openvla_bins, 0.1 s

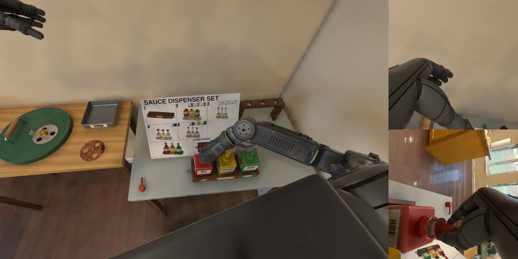R 40 102 648, -40 20 90, -64 64 -42, 6, tips 13 25 105, 13 51 106, 6 37 54, -8 36 48, -18 35 43. L -308 -209 330, 73 4 68, 44 73 -52, 81, tips 13 10 103, 18 -89 104, 3 -89 105, -11 -90 102, -24 -88 86. Base. Head -20 56. Camera 768, 0 -56 -83

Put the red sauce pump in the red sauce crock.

128 129 129 128 128 128 0 128 127 128 127 130 129 128 128 128 128 128 128 128 128 128 128 128 128 128 128 128 255 128 128 128 128 128 128 128 128 128 128 128 128 128 128 128 128 128 128 128 128
